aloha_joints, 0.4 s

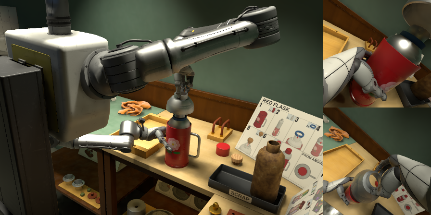R joints 97 57 -89 119 -117 63 -102, 550 -81 344, 0 0 -100, 97 25 0, 48, tips 13 19 134, 26 84 135, 6 82 135, -11 46 60. L joints 6 13 -47 94 -19 -16 111, 549 -73 101, 19 -92 -34, -98 -20 0, 104, tips 9 11 132, 25 -111 134, 7 -111 136, -11 -109 132. Torso joints 850. Base. Camera -387 -760 752, 71 59 -38, 65 -76 3
[0.108, 0.236, -0.823, 1.638, -0.327, -0.283, 1.942, 1.00, 0.009, 0.011, 0.132, 0.025, -0.111, 0.134, 0.007, -0.111, 0.136, -0.011, -0.109, 0.132, 1.696, 0.998, -1.554, 2.068, -2.034, 1.092, -1.785, 0.46, 0.013, 0.019, 0.134, 0.026, 0.084, 0.135, 0.006, 0.082, 0.135, -0.011, 0.046, 0.060, 0.850, 0.000, 0.000, 0.000]

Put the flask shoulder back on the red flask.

[0.108, 0.236, -0.823, 1.639, -0.327, -0.284, 1.941, 0.88, 0.008, -0.030, 0.133, 0.023, -0.073, 0.136, 0.005, -0.091, 0.135, -0.010, -0.101, 0.133, 1.638, 0.969, -1.572, 2.073, -2.122, 1.085, -1.738, 0.32, 0.016, 0.065, 0.117, 0.023, 0.058, 0.129, 0.006, 0.059, 0.128, -0.011, 0.046, 0.060, 0.850, 0.000, 0.000, 0.000]
